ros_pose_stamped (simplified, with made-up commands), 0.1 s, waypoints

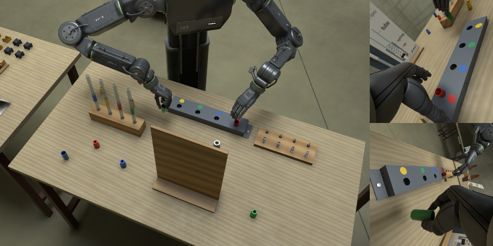R 333 -198 111, 35 -12 -93, 22 98 -4, 9, tips 13 24 104, 13 53 105, 6 38 53, -9 35 47, -18 35 43. L 416 121 112, 0 0 -100, -40 92 0, 81, tips 13 10 103, 18 -89 104, 3 -90 105, -11 -90 102, -24 -88 86. Base. Camera 1243 -299 1287, -56 12 -82, 21 98 0
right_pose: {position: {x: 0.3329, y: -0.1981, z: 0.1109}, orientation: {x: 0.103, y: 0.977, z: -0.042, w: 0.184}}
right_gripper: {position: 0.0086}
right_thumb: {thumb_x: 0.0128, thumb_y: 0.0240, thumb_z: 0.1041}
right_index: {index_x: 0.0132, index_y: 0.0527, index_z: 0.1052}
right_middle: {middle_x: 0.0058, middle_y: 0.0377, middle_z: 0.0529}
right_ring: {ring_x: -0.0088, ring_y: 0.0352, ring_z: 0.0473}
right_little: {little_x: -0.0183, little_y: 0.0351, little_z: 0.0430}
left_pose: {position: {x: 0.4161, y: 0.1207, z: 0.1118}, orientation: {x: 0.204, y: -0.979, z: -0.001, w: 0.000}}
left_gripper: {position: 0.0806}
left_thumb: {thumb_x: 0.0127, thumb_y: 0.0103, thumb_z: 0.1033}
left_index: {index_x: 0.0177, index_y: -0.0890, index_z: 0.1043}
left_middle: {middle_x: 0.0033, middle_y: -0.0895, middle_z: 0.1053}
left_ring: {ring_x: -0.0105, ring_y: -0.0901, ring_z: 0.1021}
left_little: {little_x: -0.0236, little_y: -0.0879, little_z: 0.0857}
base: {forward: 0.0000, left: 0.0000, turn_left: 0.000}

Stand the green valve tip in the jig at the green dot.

right_pose: {position: {x: 0.3376, y: -0.1275, z: 0.1109}, orientation: {x: 0.022, y: 0.986, z: -0.019, w: 0.162}}
right_gripper: {position: 0.0000}
right_thumb: {thumb_x: 0.0135, thumb_y: 0.0356, thumb_z: 0.1008}
right_index: {index_x: 0.0148, index_y: 0.0418, index_z: 0.1017}
right_middle: {middle_x: 0.0058, middle_y: 0.0377, middle_z: 0.0528}
right_ring: {ring_x: -0.0080, ring_y: 0.0344, ring_z: 0.0479}
right_little: {little_x: -0.0179, little_y: 0.0347, little_z: 0.0430}
left_pose: {position: {x: 0.4164, y: 0.1208, z: 0.1116}, orientation: {x: 0.205, y: -0.979, z: -0.002, w: 0.002}}
base: {forward: -0.0006, left: -0.0005, turn_left: -0.001}
